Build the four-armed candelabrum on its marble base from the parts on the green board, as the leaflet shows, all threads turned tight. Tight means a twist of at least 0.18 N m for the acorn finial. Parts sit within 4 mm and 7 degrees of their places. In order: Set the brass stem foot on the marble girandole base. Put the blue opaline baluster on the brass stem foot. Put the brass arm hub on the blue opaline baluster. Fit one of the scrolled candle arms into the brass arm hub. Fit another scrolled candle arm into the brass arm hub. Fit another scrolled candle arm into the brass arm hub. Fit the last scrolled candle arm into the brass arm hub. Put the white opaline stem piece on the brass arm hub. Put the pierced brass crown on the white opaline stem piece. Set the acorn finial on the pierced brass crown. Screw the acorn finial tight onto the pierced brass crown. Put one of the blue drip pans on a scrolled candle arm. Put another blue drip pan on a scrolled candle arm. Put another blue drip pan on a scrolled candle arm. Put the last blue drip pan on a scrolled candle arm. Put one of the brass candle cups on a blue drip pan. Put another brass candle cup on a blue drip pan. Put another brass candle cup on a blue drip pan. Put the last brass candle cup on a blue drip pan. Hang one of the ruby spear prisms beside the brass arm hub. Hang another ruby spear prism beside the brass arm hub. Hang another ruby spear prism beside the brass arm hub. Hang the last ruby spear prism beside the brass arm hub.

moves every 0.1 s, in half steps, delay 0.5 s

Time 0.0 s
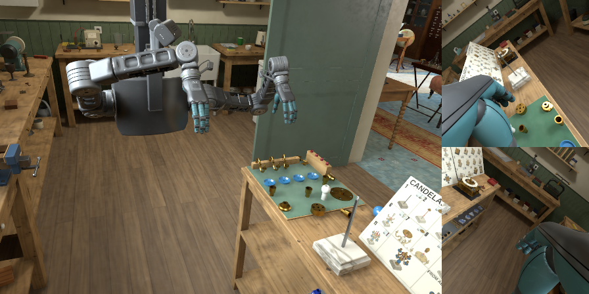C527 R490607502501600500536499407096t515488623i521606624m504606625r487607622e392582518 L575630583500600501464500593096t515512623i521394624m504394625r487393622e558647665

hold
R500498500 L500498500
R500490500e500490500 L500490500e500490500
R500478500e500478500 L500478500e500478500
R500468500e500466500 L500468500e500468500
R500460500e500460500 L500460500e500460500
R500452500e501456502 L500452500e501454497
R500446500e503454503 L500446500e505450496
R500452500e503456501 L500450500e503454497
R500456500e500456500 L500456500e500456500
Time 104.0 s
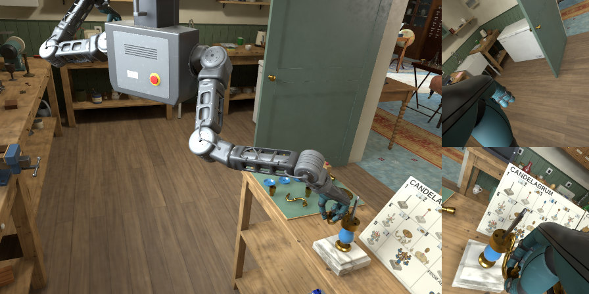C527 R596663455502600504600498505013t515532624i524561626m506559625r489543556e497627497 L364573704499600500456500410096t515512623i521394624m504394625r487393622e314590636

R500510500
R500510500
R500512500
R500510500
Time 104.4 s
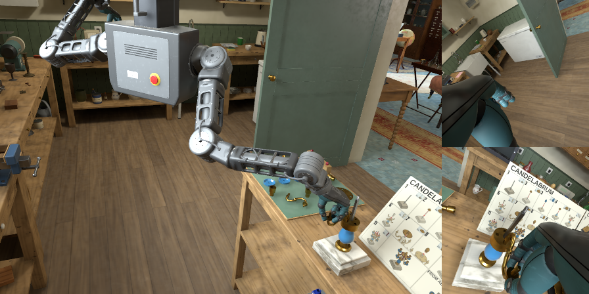C527 R596664455502600504600498505013t515532624i524561626m506559625r489543556e497627497 L364573704499600500456500410096t515512623i521394624m504394625r487393622e314590636

R500508500
hold
hold
hold
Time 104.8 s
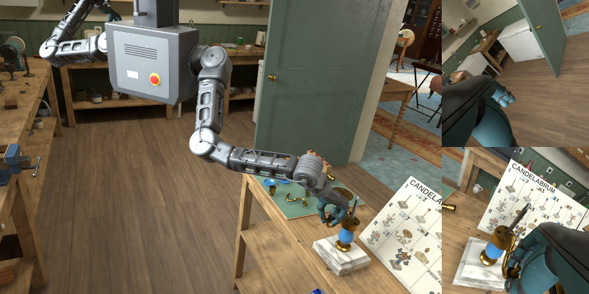C527 R596666455502600504600498505013t515532624i523561626m506559625r489543556e497628498 L364573704499600500456500410096t515512623i521394624m504394625r487393622e314590636

Rt500510497i499494498m500496498
Rt500501500i500500501m500499500
Rt500498500i500502500m500502500
Rt500496500i500504500m500504500
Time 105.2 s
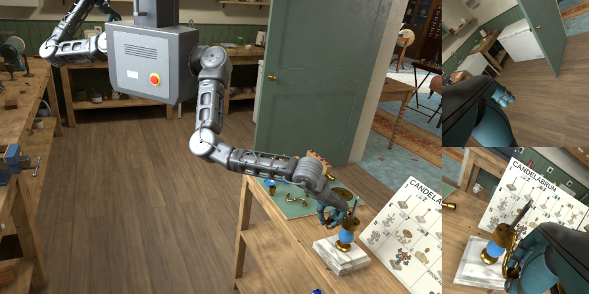C527 R596668455502600504600498505013t515531624i523560625m506559625r489543556e498628498 L364573704499600500456500410096t515512623i521394624m504394625r487393622e314590636

Rt500492499i500510499m500510499r500499502
Rt500492500m500509500r500499505
Rt500496500i500505500r500499506
Rt500500501r501499506
Rr501499505
hold
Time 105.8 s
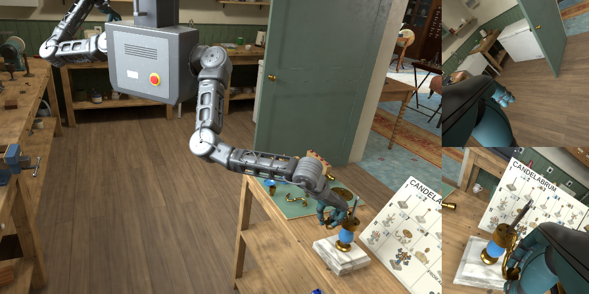C527 R596668455502600504600498505019t515528624i524562626m506562625r489543556e498628498 L364573704499600500456500410096t515512623i521394624m504394625r487393622e314590636

R500492500t500501500r500499502
R500480500
R500464500r500500501
R500454500
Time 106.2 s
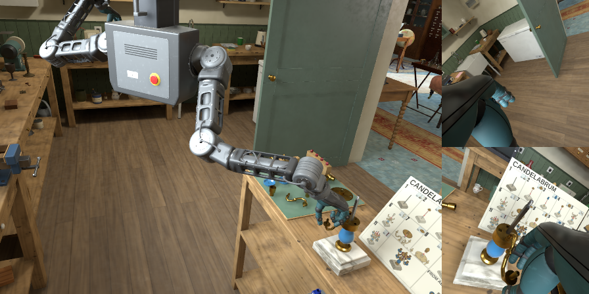C527 R596668455502600504600498505034t515522624i524571626m506570625r490541562e498628498 L364573704499600500456500410096t515512623i521394624m504394625r487393622e314590636

R500462500
R502480499
hold
hold
